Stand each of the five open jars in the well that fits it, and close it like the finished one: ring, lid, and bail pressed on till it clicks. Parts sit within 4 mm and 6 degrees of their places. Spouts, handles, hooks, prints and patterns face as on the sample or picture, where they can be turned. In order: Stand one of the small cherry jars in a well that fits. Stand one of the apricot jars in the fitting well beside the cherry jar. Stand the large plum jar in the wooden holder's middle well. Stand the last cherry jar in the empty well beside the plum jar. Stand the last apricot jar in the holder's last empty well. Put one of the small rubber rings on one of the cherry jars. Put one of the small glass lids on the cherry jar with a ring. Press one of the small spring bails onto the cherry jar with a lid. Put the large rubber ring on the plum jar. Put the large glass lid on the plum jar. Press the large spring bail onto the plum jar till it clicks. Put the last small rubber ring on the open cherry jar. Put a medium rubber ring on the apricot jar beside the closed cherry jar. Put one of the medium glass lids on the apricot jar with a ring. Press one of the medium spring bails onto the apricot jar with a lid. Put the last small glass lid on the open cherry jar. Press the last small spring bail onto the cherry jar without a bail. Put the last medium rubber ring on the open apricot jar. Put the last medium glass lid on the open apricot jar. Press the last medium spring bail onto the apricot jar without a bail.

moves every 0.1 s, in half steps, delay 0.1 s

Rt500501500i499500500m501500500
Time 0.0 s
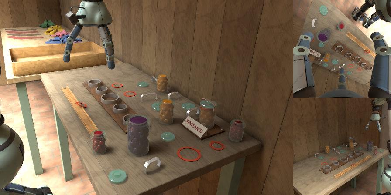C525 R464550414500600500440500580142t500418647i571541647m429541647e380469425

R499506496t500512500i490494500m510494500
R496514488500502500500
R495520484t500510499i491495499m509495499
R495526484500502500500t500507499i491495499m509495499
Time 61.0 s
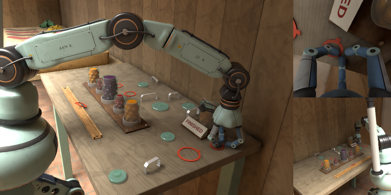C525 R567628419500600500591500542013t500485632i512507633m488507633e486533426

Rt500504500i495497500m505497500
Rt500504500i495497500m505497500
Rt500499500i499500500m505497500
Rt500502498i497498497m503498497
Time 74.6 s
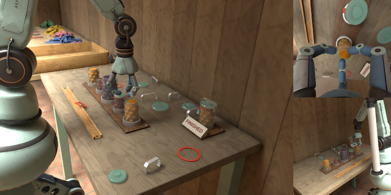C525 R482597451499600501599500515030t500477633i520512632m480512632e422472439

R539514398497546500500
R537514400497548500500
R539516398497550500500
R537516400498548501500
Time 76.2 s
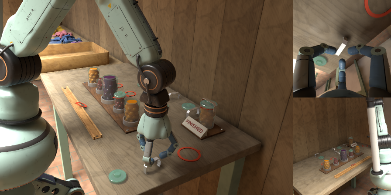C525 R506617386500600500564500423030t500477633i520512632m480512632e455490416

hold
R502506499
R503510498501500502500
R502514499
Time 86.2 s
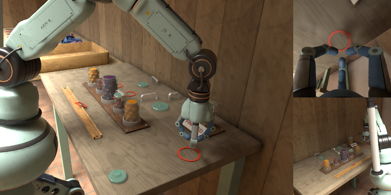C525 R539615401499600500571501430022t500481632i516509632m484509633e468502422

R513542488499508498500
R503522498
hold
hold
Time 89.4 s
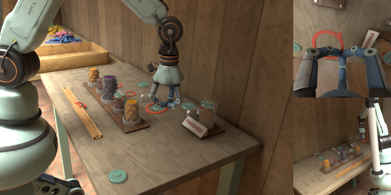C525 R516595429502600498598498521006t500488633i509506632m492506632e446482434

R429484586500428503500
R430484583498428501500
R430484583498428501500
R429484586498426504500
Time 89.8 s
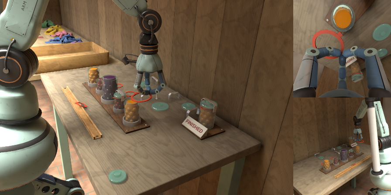C525 R499591449503600498568500574006t500488633i509506632m492506632e429475440

R431484585498428504500
R429484586500428503500
R431484585500430503500i499496498m501496498
R431484585498430501500
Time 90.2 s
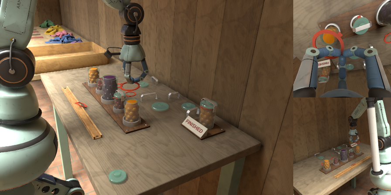C525 R486588466503600497526502597006t500488633i509506632m492506632e421472441

R431484585498432501500
R429484586498434504500
R429486586498438504500
R431490587500440503500
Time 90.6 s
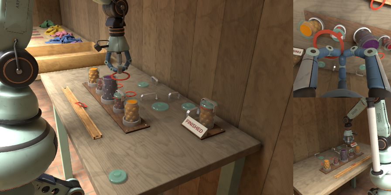C525 R469584486504600496470505595006t500488633i509505632m492506632e415470440

R431496585500444503500
R434510582498448504500
R439522576500454503500
R463534550500468503500
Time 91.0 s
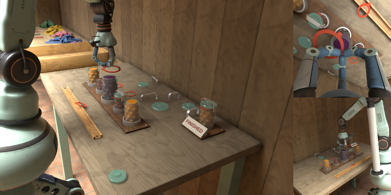C525 R456585502504600496439505579006t500488633i509505632m492506632e415471443

R484536522501484502500
R496524505501494502500
R500508500t500504496m500496499
hold
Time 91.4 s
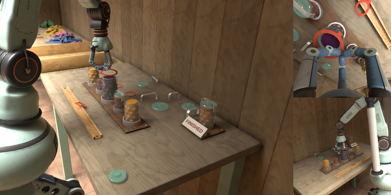C525 R452591506503600496430505571006t500488633i509505632m492506632e418473449

hold
R504508499502502499500
R505516496503504500500
R503518498
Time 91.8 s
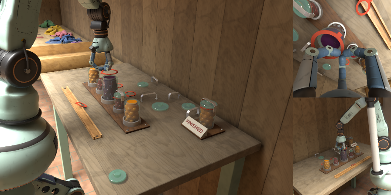C525 R453592506504600497431505572006t500487632i509505632m492505632e418473449

R502514499
R500512500
R500510500
R498506501
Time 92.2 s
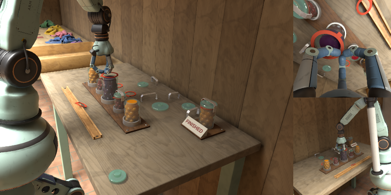C525 R453595506503600498431504572006t500487632i509505632m492505632e420473451

R498504501t500504498i499498499m500497499
R498504501t500501500i500499500m500499500
Rt500499500i501501500m499501500
Rt500496500i503502500m497502500
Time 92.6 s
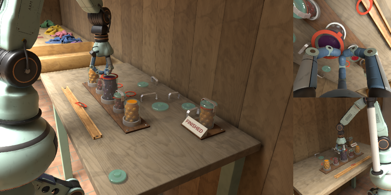C525 R453596506503600498431504572006t500487632i509505632m492505632e420474451

Rt500494500i505503500m495503500
Rt500496500i505503500m494503500
hold
R500498500t500501500i502501501m498501501
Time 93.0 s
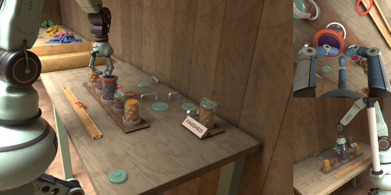C525 R453596506503600498431504572017t500482632i513508632m487508632e420474452

R500486500
R507474500500502500500t500500501m499500501
R534476489501504502500i501500500
R566484481501506502500t500498500i501501500m499501500
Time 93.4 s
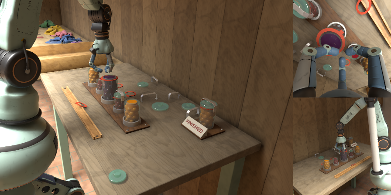C525 R456592505502600498432503573019t500483633i515509633m485509633e419473449

R586496475500510500500
R595506473500512500500i502501500m498501500
R598514474500512500500t500499500
R600520473500512500500t500498500i502501500m498501500
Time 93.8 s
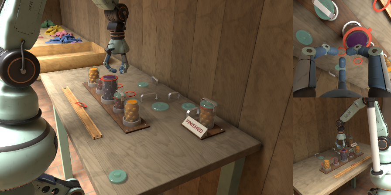C525 R473592500501600498438502578022t500481633i516510633m484510633e424475451

R597522472502514499500
R597524472502514499500t500498500i502501500m498501500
R592530473500512500500
R592538473500512500500t500498500i502501500m498501500
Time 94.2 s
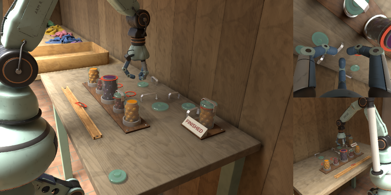C525 R497598493500600499446501584026t500479633i518511633m482511633e439482455

R585548476502514499500
R579560478500514497500t500498500i502501500
R562572483500510497500
R543578487500508500500
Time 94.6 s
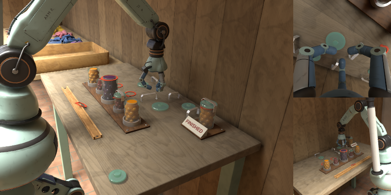C525 R512608489500600500454500589030t500477633i520512633m480511633e450490457

R522566493500506500500m499500500
R507544500
R500520500
hold
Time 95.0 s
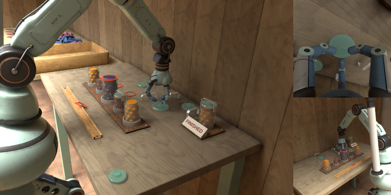C525 R516620488500600500457500590031t500476633i521512633m480511633e458498460

R500500500
hold
R498502501
R500508500502502499500
R500516500
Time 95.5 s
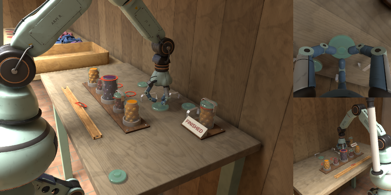C525 R516621488500600500457500590031t500476633i521512633m480511633e459499460

R500518500
R500516500501500502500t500505500i496497500m505498500
R499512498
R499510498t500505500i495498500m505497500
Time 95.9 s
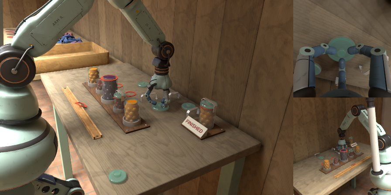C525 R516625488500600501457499590025t500480633i518510633m483510633e460501461

R500506500t500504500i495498500m505497500
Rt500498500i496498500m504497500
Ri496497500m500499500
R498506501t500501499i497498498m503498498
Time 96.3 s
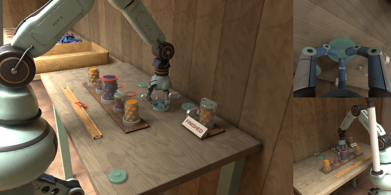C525 R516625488500600501457499590019t500481633i515508633m486508633e460501460

Rt500505498i494497496m506497496
Rt500507496i492496494m510495494
R500502500t500506497
R500488500
R499470498m508496495
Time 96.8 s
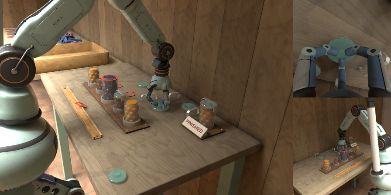C525 R516625488500600501457499590017t500482631i514508631m487507632e460500460

R493444500
R485424504
R470414507
R454414509
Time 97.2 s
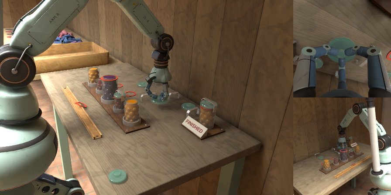C525 R515614488500600501458499591017t500482632i514508631m487507632e455495458

R440424513
R426432515
R416444518498500501500
R412456519
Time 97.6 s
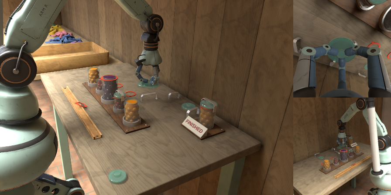C525 R502598491500600501457499590017t500482632i514508631m487507632e441483454

R410468520
R406472521
R403476521
R403480521
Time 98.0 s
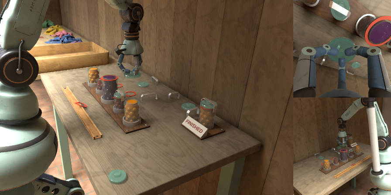C525 R480589496501600500458500591017t500482632i514508631m487507632e424474449

R406488521
R416498518
R442512513
R475522506
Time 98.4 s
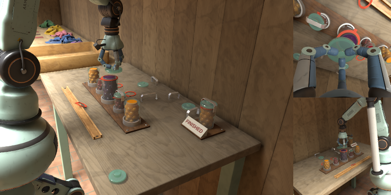C525 R461587500501600500457500590017t500482632i514508631m487507632e417472445

R492520503
hold
hold
hold
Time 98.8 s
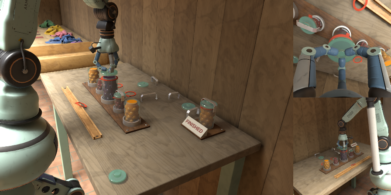C525 R459590500500600500457500590017t500482632i514508631m487507632e418472446

R502506499500498500500
R503512498
R503514498
R502512499
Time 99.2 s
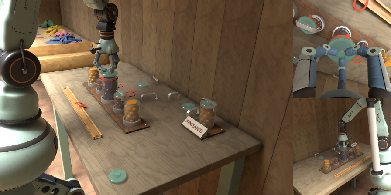C525 R459591500500600500457500590017t500482632i514508631m487507632e419472447

R500512500
R500510500
R500508500
R500506500t500504498i494498497m506497496
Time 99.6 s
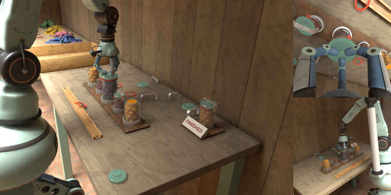C525 R459594500500600500457500590017t500482632i514508631m487507632e420473448

Rt500501499i498499499m502499499
R500502500t500499500i501500500m499500500
Rt500497500i503501500m497502500
Rt500495500i504502500m496503500
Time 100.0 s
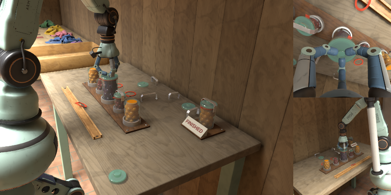C525 R459595500500600500457500590019t500480632i515508632m486508632e420473449

hold
Ri503502500
R500498500m498501500
R500490500
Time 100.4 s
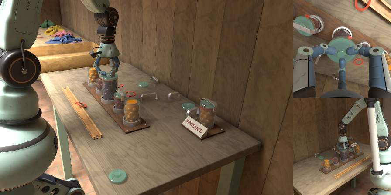C525 R459595500500600500457500590027t500476632i518510632m483510632e421473449

R503478500t500501500i501501500m497501500
R515470504
R533472508t500501501i501501501m499501501
R560486513t500500501
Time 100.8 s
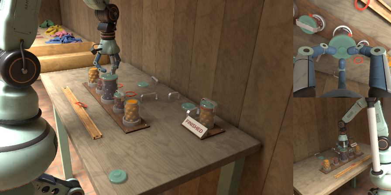C525 R461591500500600500457500590030t500477632i519511632m480511632e419473447

R582502516
R593514517500502500500
R593522517
R590532517
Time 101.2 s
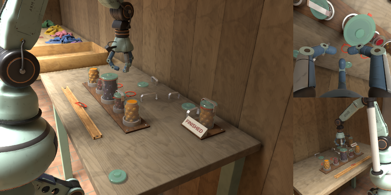C525 R479591504499600500457499590030t500477633i520511633m480512633e431478455

R588540517500502497500
R579552515
R568564514
R550574510
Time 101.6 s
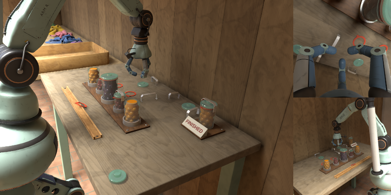C525 R495599507499600500458500591030t500477633i520511633m480512633e441486461

R529576506
R512562503
R504542502
R500520500
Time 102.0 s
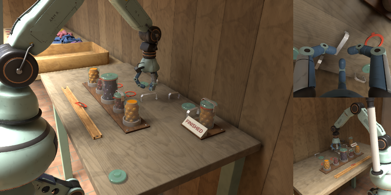C525 R503615508500600500458500591030t500477633i520511633m480512633e451496468

hold
hold
hold
R500506500500502500500
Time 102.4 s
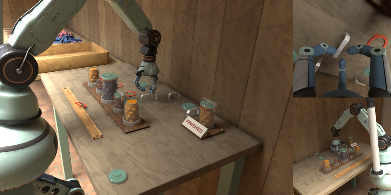C525 R503617508500600500458500591030t500477633i520511633m480512633e451496468

R500512500
R500514500
R500512500
R500508500
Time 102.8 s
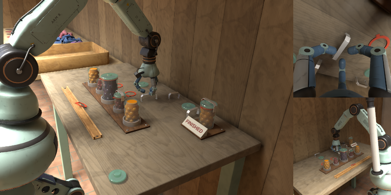C525 R503619508500600500459500591030t500477633i520511633m480512633e452498468

R500506500498500501500t500505500i496498500m504497500
hold
R500502500t500505500i496498500m504497500
Rt500504500i496497500m505497500
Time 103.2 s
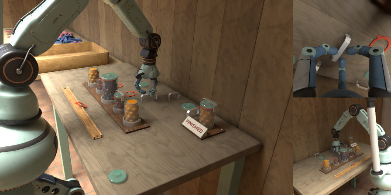C525 R503620508500600500459500591022t500481633i516510633m484509633e453498469

Rt500503500i496497500m505498500
Rt500504500i496497500m505498500
Rt500499500i495498500m505497500
Ri495497500m505497500
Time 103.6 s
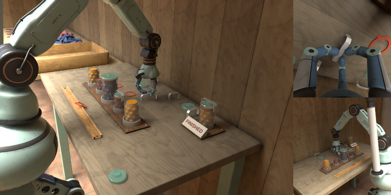C525 R503620508500600500459500591014t500484633i513508633m488508633e453498469

Ri495497499m505496499
R500502500i495497499m505496499
Ri495497499m505497499
R500502500i496497500m504497499
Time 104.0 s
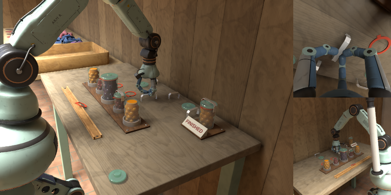C525 R503620508500600500459500591009t500481633i508505633m493505633e453498469

Rt500503499i499499499m501499499
R500500500t500505497i497498496m504497496
R500488500500502500500t500506497i496497496m505497495
R500470500500506500500m505496496
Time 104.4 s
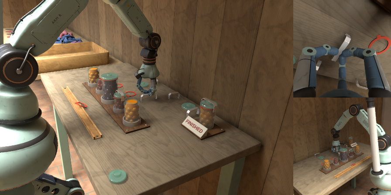C525 R503620508500600499459500591007t500482633i507505632m494504633e453498469

R496444498502522499500
R490422497500540500500
R478412497500554500500
R465410494500564500500
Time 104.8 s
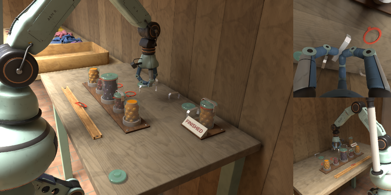C525 R501604508500600500486500599007t500482633i507505632m494504633e445490464

R451420492500568500500
R440430490500570500500
R428444487501570502500
R419456486501570502500
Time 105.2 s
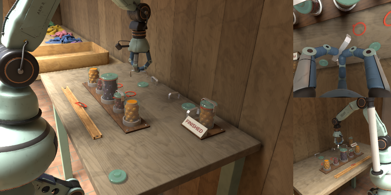C525 R490589506501600500531500595007t500482633i507505632m494504633e436482458

R411464485498570501500
R410472483498568501500
R408480484501564502500
R416492485501552502500
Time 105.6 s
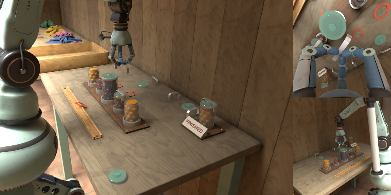C525 R471582502501600500574499567006t500482633i507504632m494504632e422474449

R444510489500534503500
R475524496500518503500
R496520501
R500508500500502500500
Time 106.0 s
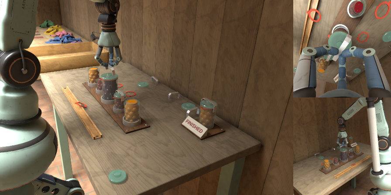C525 R461585501500600500587500550006t500482633i507504632m494504632e417471444

hold
hold
R500504500501500502500
R500510500
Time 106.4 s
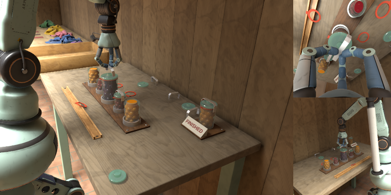C525 R461585501500600500587500549006t500482633i507504632m494504632e417472444

R500514500
R500518500
R500520500
R500520500
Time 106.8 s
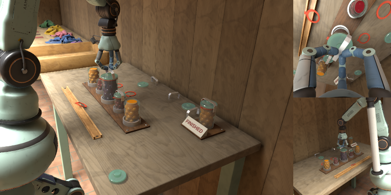C525 R461589501500600500587500549006t500482633i507504632m494504632e419472446

R500516500
R500512500
R500512500
R500514500
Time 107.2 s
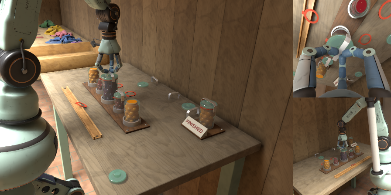C525 R461592501500600500587500549006t500482633i507505633m494505633e420473447

R500514500
R500516500
R500520500
R500522500
